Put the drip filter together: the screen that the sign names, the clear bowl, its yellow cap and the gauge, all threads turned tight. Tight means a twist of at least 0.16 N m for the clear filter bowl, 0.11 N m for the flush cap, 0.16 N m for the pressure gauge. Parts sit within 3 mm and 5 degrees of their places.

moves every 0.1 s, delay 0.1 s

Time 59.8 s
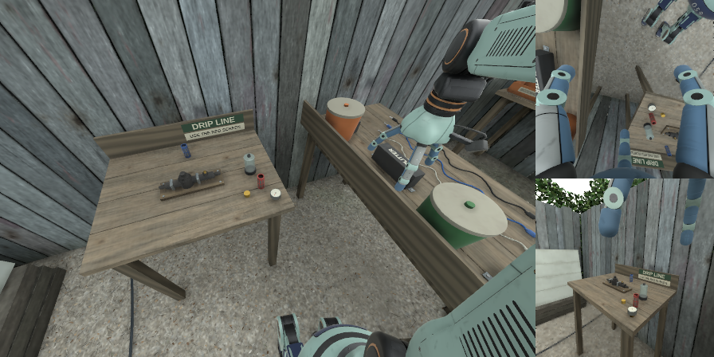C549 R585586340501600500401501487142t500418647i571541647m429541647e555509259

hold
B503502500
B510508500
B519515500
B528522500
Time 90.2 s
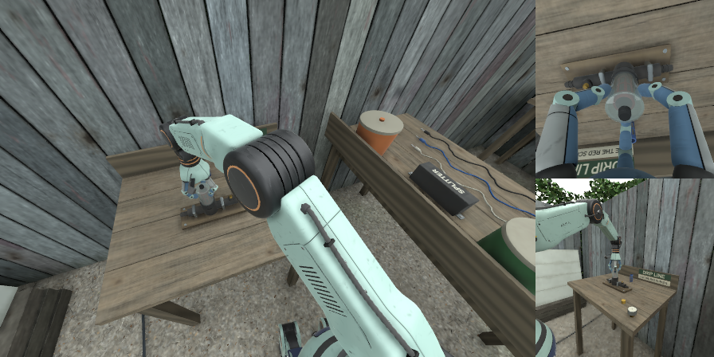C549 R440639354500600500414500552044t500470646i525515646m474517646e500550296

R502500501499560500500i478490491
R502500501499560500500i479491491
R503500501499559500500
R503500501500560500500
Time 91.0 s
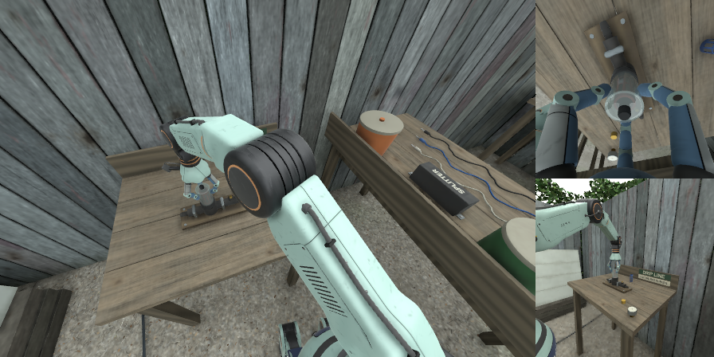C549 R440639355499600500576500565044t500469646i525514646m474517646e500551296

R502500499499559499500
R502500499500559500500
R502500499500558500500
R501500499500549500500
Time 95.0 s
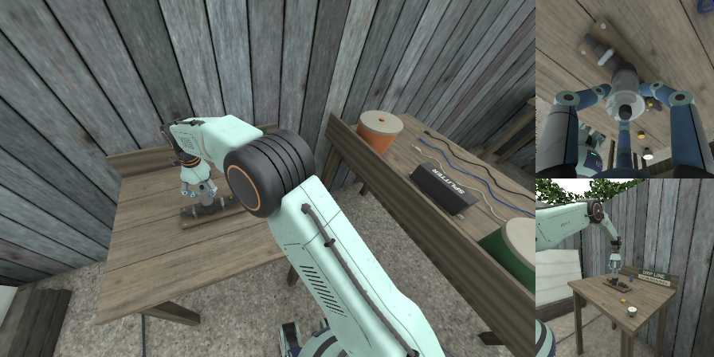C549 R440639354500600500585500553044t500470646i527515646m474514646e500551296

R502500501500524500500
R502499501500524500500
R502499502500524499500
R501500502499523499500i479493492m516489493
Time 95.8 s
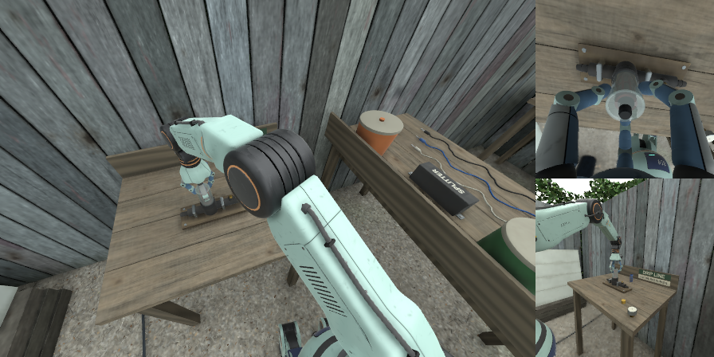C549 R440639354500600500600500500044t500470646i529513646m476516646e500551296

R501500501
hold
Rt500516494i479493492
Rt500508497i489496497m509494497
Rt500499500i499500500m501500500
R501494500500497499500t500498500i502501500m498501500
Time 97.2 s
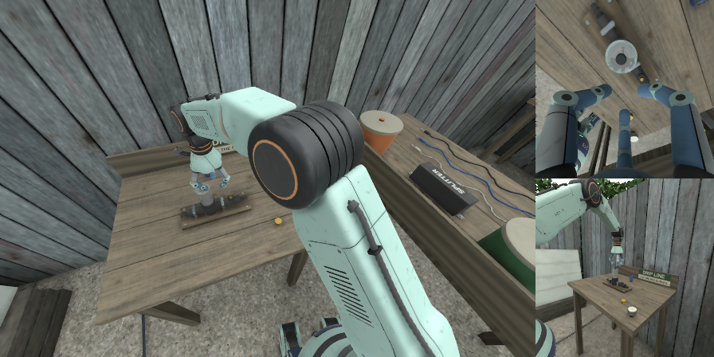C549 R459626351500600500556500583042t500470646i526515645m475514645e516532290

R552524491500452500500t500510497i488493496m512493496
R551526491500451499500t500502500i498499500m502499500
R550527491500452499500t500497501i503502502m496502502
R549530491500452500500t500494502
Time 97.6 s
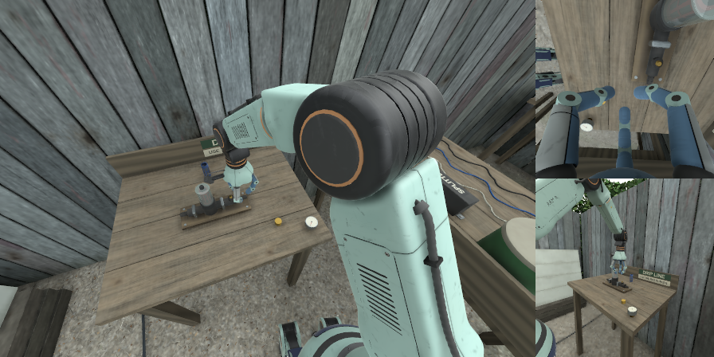C549 R482637348500600500487500599032t500475645i521512644m480511644e526526288

R548531491500452500500
R546533491500452499500
R542533492500455499500
R534530494500463499500
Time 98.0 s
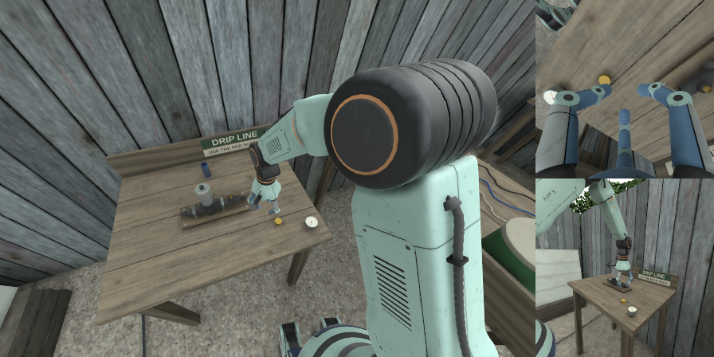C549 R504652344500600500421500561043t500470646i526515647m474515647e532526291

R522523496500475500500
R512515498500485500500
R504507499
hold
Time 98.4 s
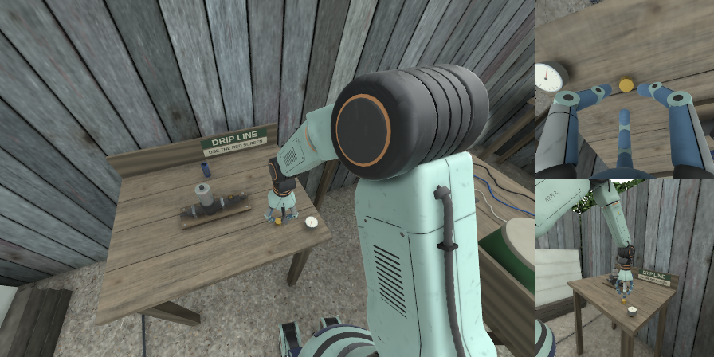C549 R511659343500600499408500539043t500470646i526515647m474515647e533528294

hold
R500499500
hold
R500501500t500504500i496498500m504498500
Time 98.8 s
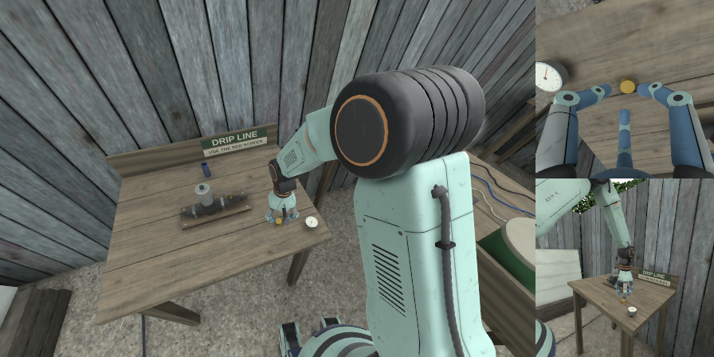C549 R511659343500600499408500539043t500470646i526515647m474515647e533528294

R498507500t500504499i495497498m506497498
R496513500t500504500i497498500m503498500
R496517500t500505499i494496498m507496498
R498518500t500503501i498499501m502499501
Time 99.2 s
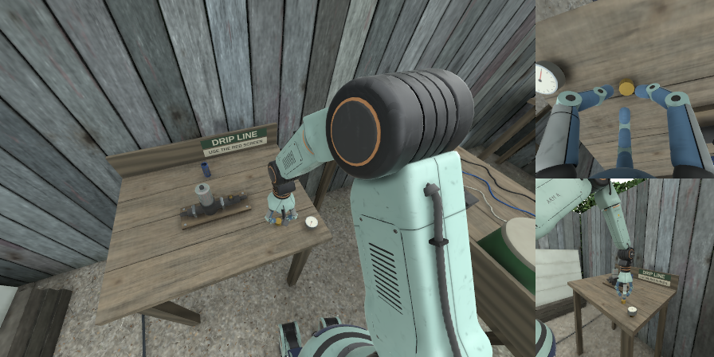C549 R510663343500600499408500539035t500474646i522513646m478512646e531531296

R500516500t500504501i497499501m503498501
R500513500t500503501i498499501m502499501
R500507500t500505500i496498500m504498500
R500503500t500506500i496497500m505497500
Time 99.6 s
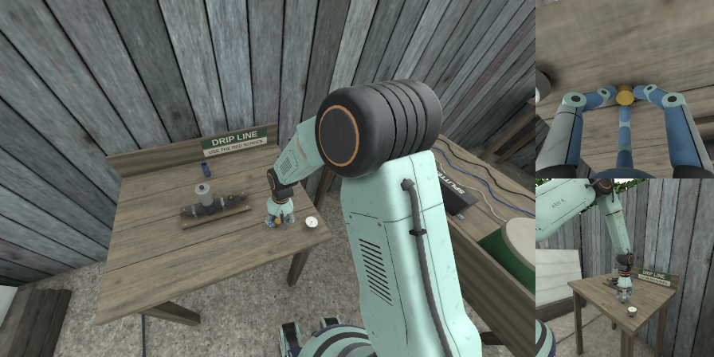C549 R509670343500600499408500539027t500479647i519511647m482510647e530534299

Rt500503499i497498499m504498499
Rt500508496i489494495m511494494
R499499500500498500500t500514492i482489489m518490488
R494492501501492500500t500516491i480488487m520488487
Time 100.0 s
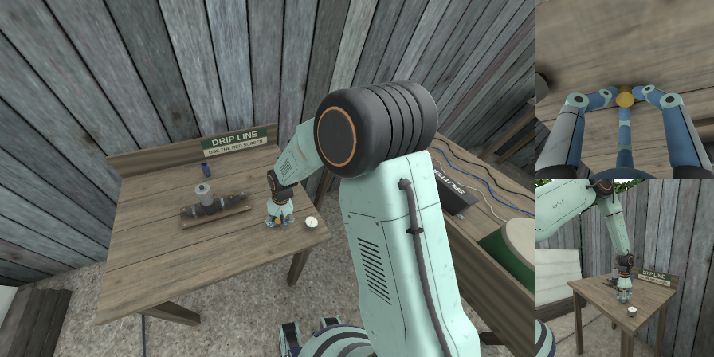C549 R509670343500600499408500538022t500481646i518510647m484509646e530534299

R487482502501484500500m519489489
R475472504500470500500t500515493m518490490
R464464507500458500500i480490489
R456462508500451500500
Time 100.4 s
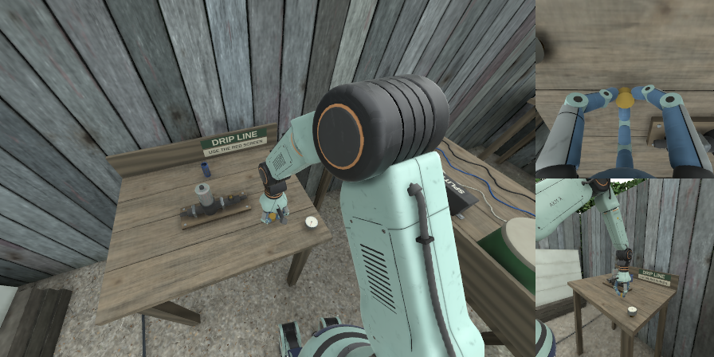C549 R497656345500600500401500488021t500482646i517510646m484509645e528530294

R454463509500449500500
R453464509500448500500
R452464509500448500500
R452465509500449500500
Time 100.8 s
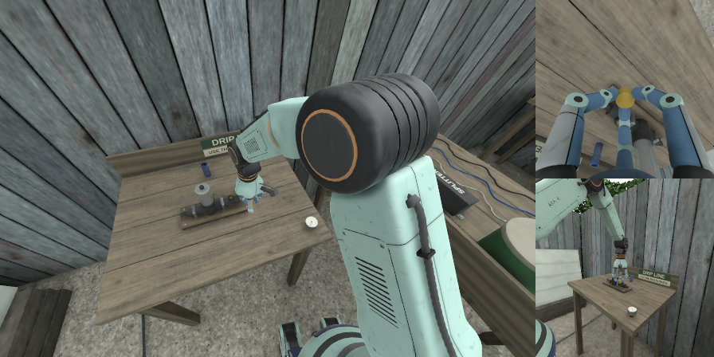C549 R479642348501600500430501428021t500482646i517510646m484509645e522530290

R451465509499448501500
R451467509499448501500
R450468510500448501500
R450470510501450501500
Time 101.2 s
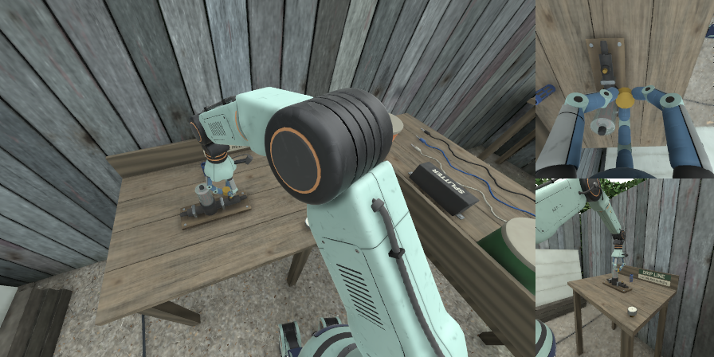C549 R454626352501600500510499401021t500482646i517510646m484509646e512535291

R453474509501453501500
R464485507500464500500
R475495505500477500500
R487499503500489501500
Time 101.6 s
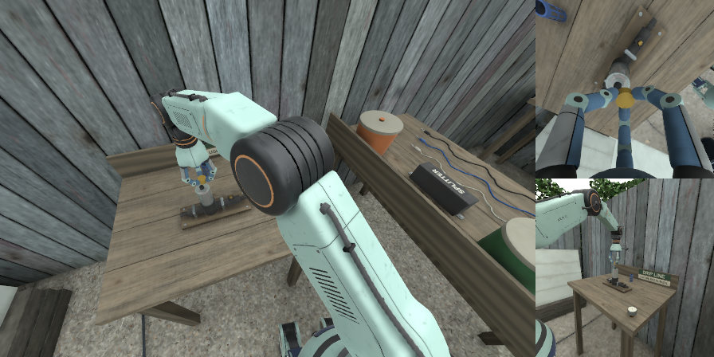C549 R441620354501600500552499415021t500482646i517510646m484509646e502546293

hold
Ri481488489m519491490
hold
R500502501
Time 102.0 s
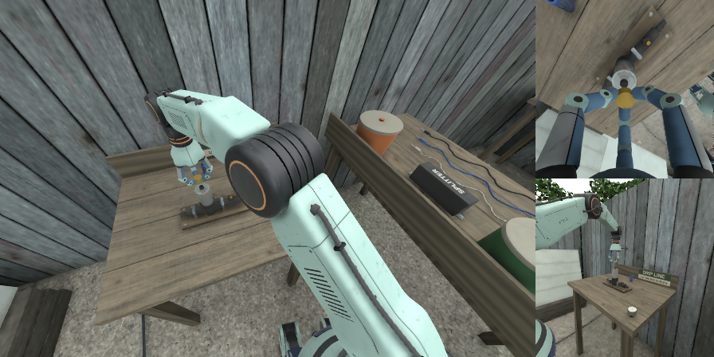C549 R440620354500600500555499416021t500482646i517509646m484509646e502546294

R500508502
R500514502
R500516501i480489488
R500514500
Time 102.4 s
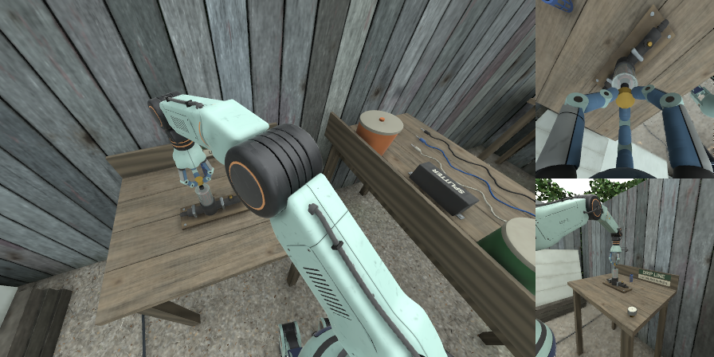C549 R440625355500600500555499416021t500482646i517509646m485509646e501548295

R500510500
R500507500
R500506500
R500506500
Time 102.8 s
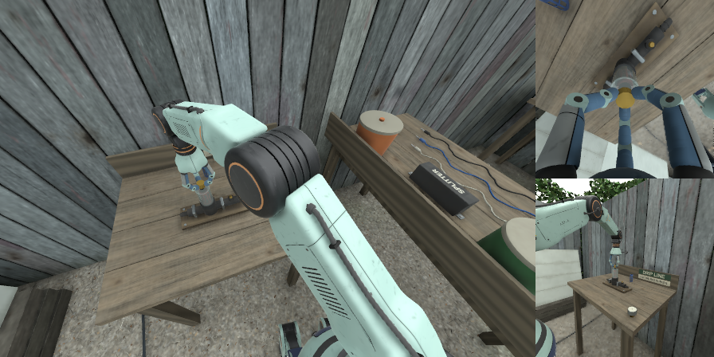C549 R440628355500600500555499416021t500482646i517510646m485509646e501548295

hold
hold
Rt500514493i481491490m520490489
hold
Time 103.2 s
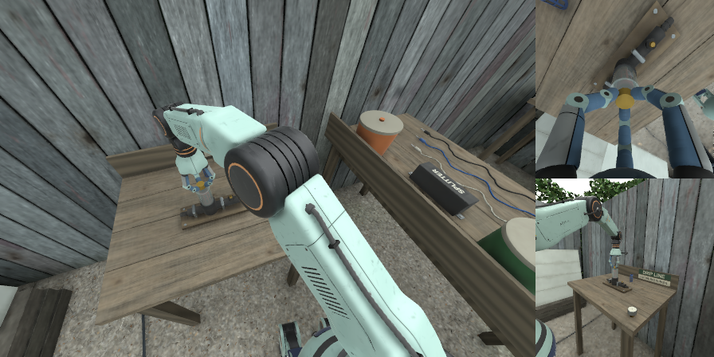C549 R440629355500600500555499416021t500482646i516509645m483509646e501549295

R500501501500502500500
R501501501500513500500
R501500501500527500500
R501500501500543500500
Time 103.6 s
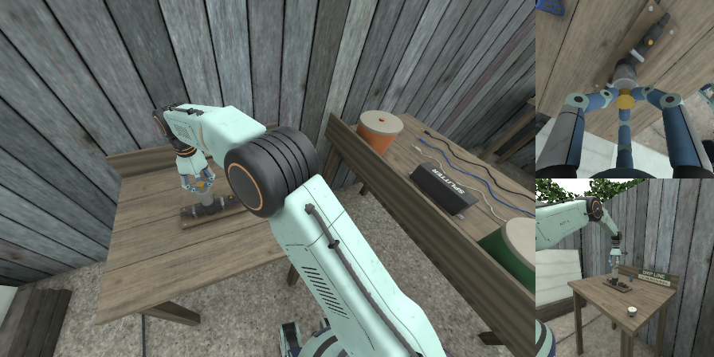C549 R440629355501600500537500407021t500482646i516509645m483509646e501549295

R501501501500554500500
R501501500500559500500
R501501500500560500500
R501501500500560500500
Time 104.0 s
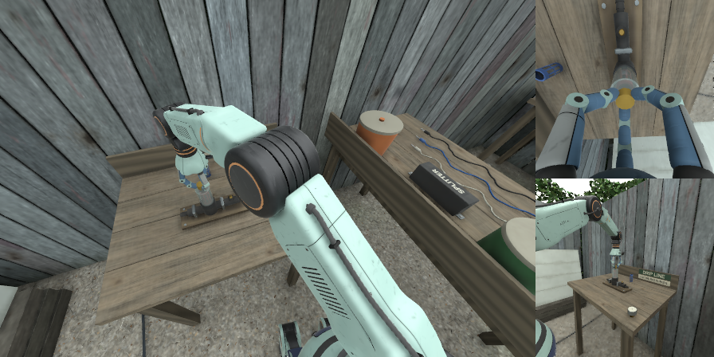C549 R440629355500600500457500410021t500482646i516509645m483509646e501548295

R501500500500560500500i481491490m521490488
R501500500500560500500
R501501500500560500500
R501501500499560500500
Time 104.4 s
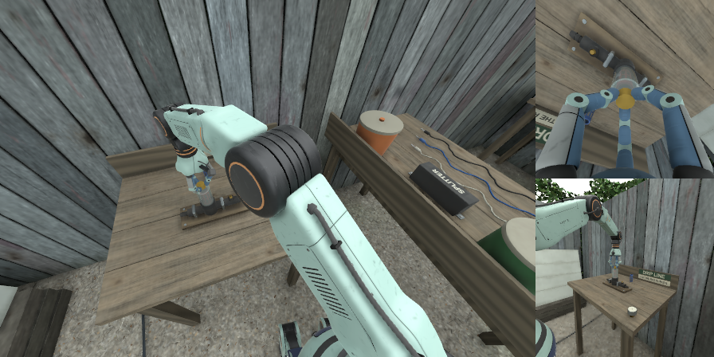C549 R440629354500600500403500477021t500483645i516510645m484510646e502548295

R501500500499559500500
R500500500500560500500
R500501500500561500500
R500501500500560500500
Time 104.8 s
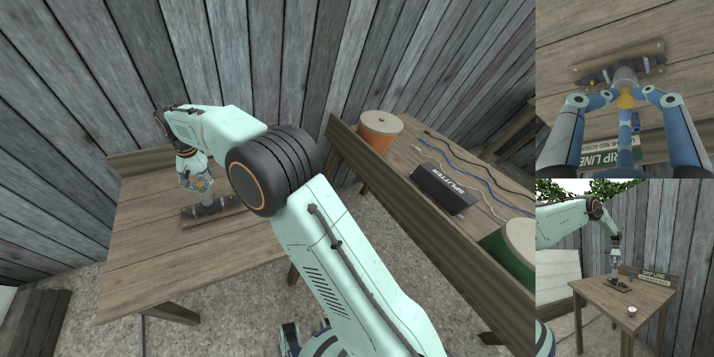C549 R440629354500600500428500570021t500483645i517509645m484510646e501548295

R500500500499559499500t500513494i480492490
R500500500499559499500
R500501500500560500500
R500501500500560500500
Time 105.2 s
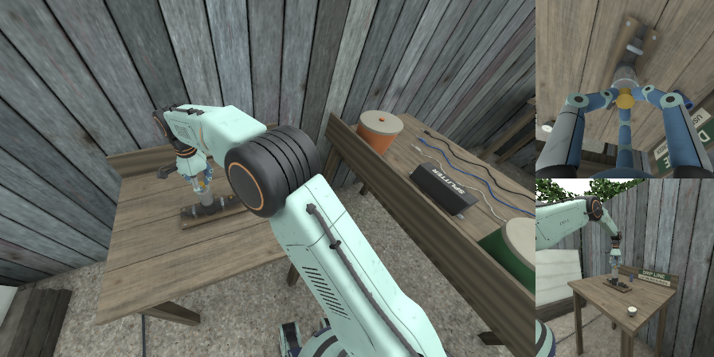C549 R440629354500600500498500600021t500482646i517509645m484510646e501548295

R500500501500559500500
R500501501499559500500
R500501501499559500500
R500500501499559499500
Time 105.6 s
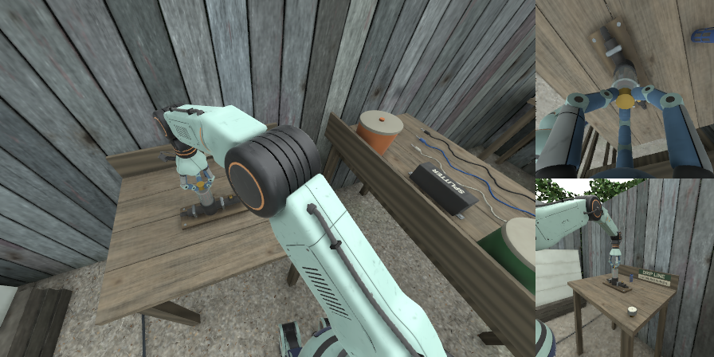C549 R440630355500600500582500557021t500482646i516509645m484509646e501548295

R500500501500559499500
R500501501500559500500i480493490
R501500501500558500500
R501500501499549500500
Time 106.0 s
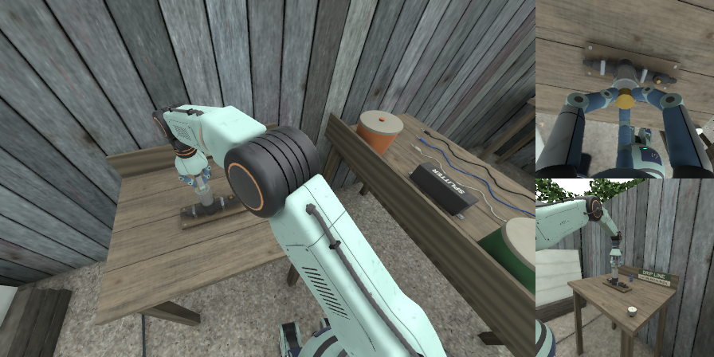C549 R440630355500600500599500484021t500482646i516510645m483509646e501548295

R500501501499536500500t500510495i485495493m516493491
R501501500500514500500t500503498i495498498m506497497
R501501499500492500500t500499500i501500500m500501500
R501501499500468500500t500497500i503501500m498502500
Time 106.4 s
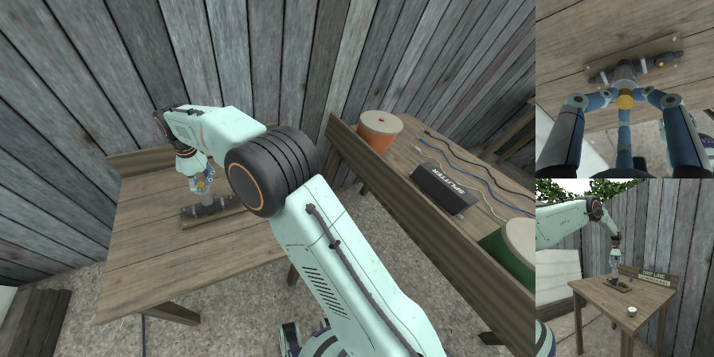C549 R440630355500600500594500466024t500480646i517511645m481509646e501548295

R501501500500450500500t500496500i505502500m497503500
R500500500500442500500t500494500i507503501m495504500
R500500500500440500500t500494500i504502501m496503500
R500500500500439500500t500497500
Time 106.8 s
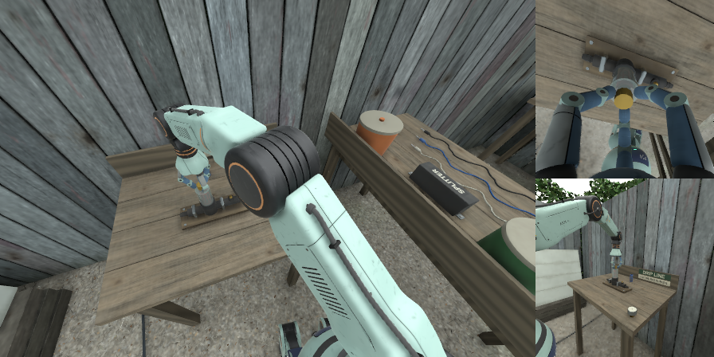C549 R440630355500600500592500539035t500474646i522513646m478513646e501548295

R500500500500440500500i501500501
R500500500500440501500
R500500500500440501500
R500500500500440500500
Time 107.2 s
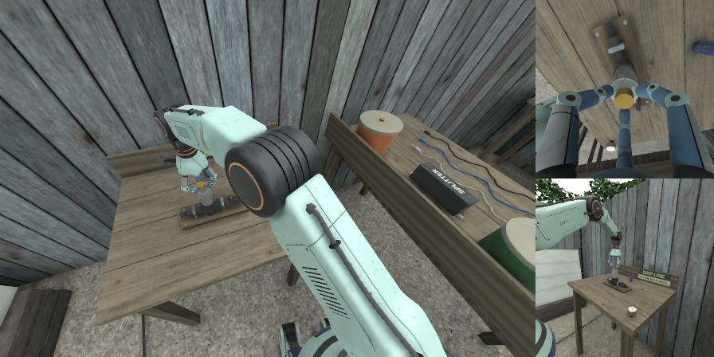C549 R440630355500600500526500596037t500473646i523513647m477513646e501548295

R500500500501440500500
R500500500500440500500
R500499500500441500500
R500500500500441500500
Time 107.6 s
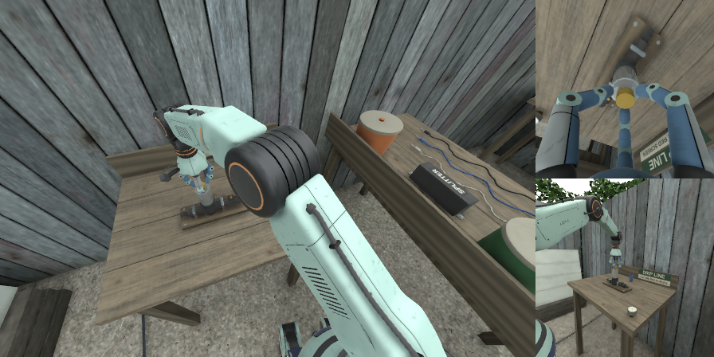C549 R440630355500600500441500581037t500473646i523513647m477513646e501548295

R500500500500440500500
R500500500500440500500
R500500500500440501500
R500500500500439501500
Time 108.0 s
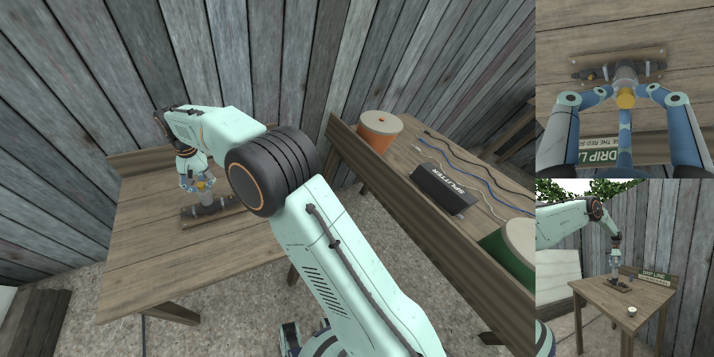C549 R440630355500600500400500504037t500473646i523513647m477513646e501548295

R500500500501440500500
R500500500501440500500
R499500500500441500500
R500500500500440500500
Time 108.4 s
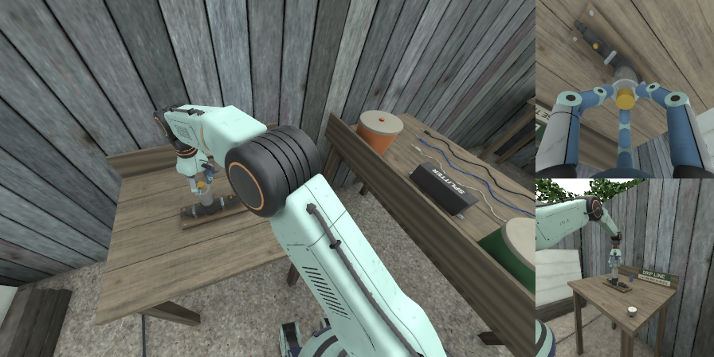C549 R440630355500600500443500418037t500473646i523513647m477513646e501548295

R500501500501440500500
R500500500501440500500
R500500499500441500500t500504500i496498500m504498500
R500500500500448500500
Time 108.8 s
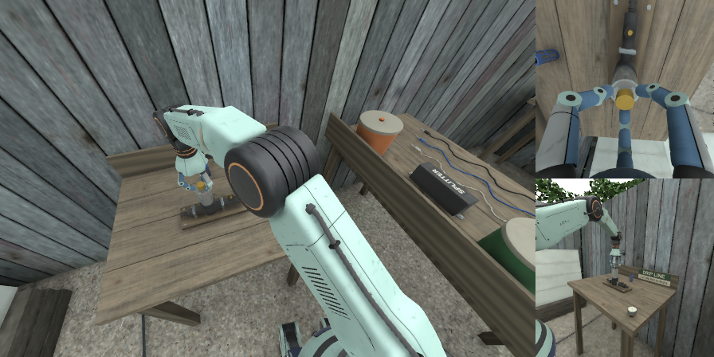C549 R440630355501600500517500401036t500474646i522513647m477513646e501548295

R500500500500457501500t500504500i495498500m504498500
R500500500500475501500t500504500i495498500m504498500
R500500500500491500500t500504500i496497500m504498500
Rt500504500i496497500m504498500
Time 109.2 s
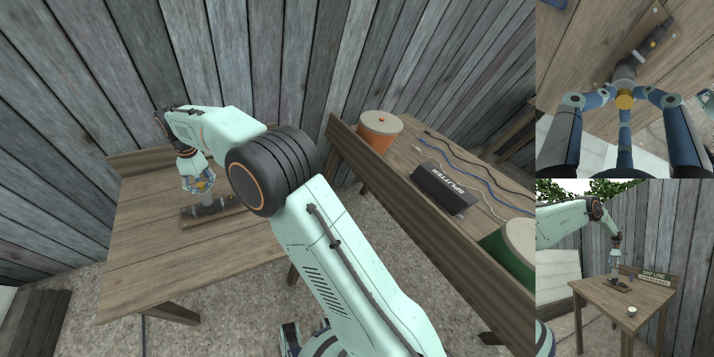C549 R440630355500600500555500417025t500479646i517510647m482511647e501548295

R500500500t500499500i495497500m500499500
R500500500500503500500t500505498i492496496m507496497
R500500500500514500500t500511495i485492491m514491492
R500500500500528500500t500512495i486492491m515491492
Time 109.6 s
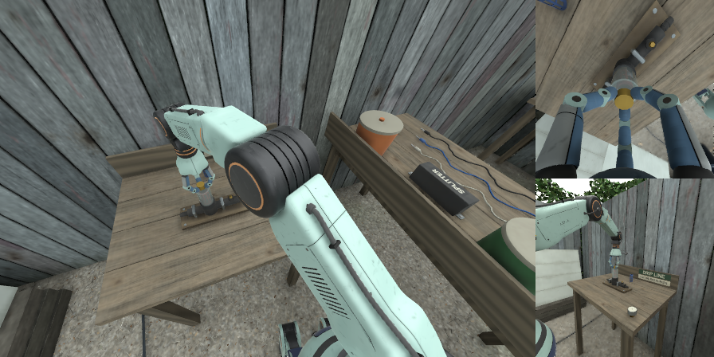C549 R440630354500600500543500410021t500481646i515508646m483510646e501548295

R500500500500542500500
R500500500500553500500
R500499500500558500500t500511495i484492491m515490491
R500499501500560500500t500512494i482491490m517489490
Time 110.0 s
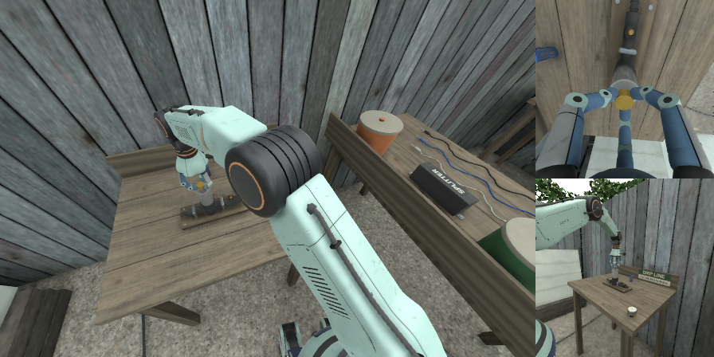C549 R440630354500600500476500403021t500481646i515508646m483510646e501548295

R500500501499559500500t500514493i480490488m519488488
R500499501499559500500
R500499501500559500500i480491488m518487489
R500499501500559499500t500513494
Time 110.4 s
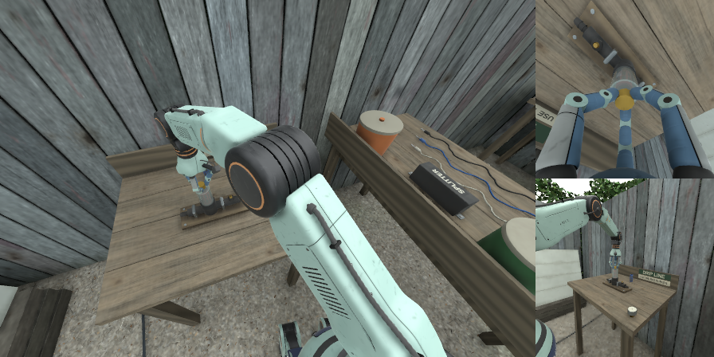C549 R440630354500600500410500457021t500482645i516508646m484511646e501548295

R500499501499559500500
R500499501500560500500
R501499501500559500500
R501499501500559500500
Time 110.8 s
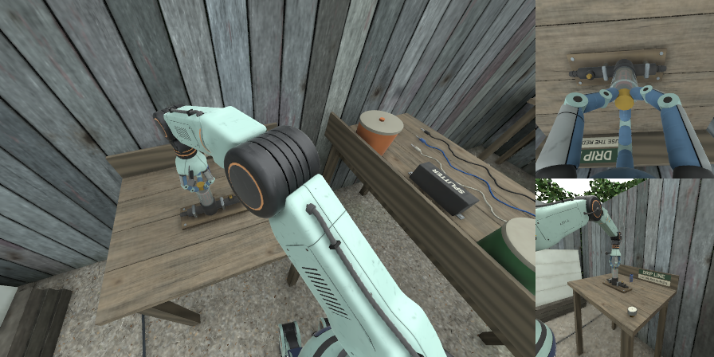C549 R440630354500600500410500543021t500482645i515508646m484510646e501548295

R501499501499559500500
R501499501499559500500
R502499501500559500500i479492488m518487489
R502499501500559499500
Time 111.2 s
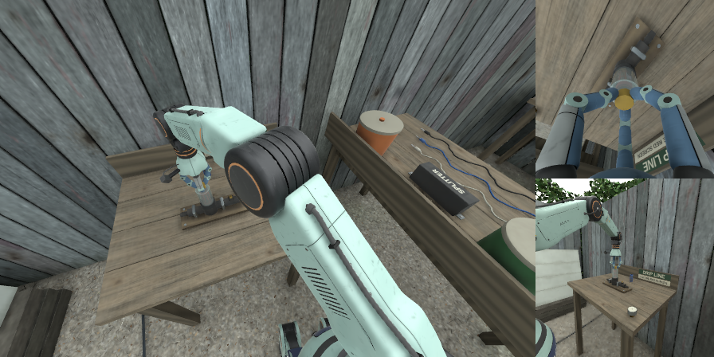C549 R440630354500600500475500597021t500482646i516508646m484510646e501548295

R502499501500560500500
R502499500500560500500
R502499500499560500500
R502499500499559500500
